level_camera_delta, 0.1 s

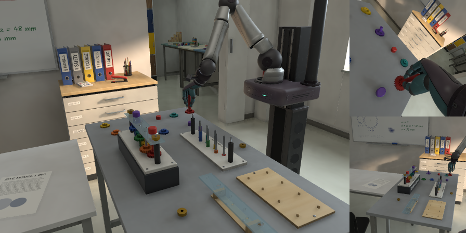R 62 435 1403, 0 100 1, -67 0 74, 6, tips 15 36 124, 21 58 125, 3 57 125, -13 54 122, -28 56 109. Base. Camera 532, -1 34 94, 100 4 0

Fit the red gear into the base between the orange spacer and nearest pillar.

R511485458500477500494t500503499i500498499m500498499r500500500l500500500 B500500500
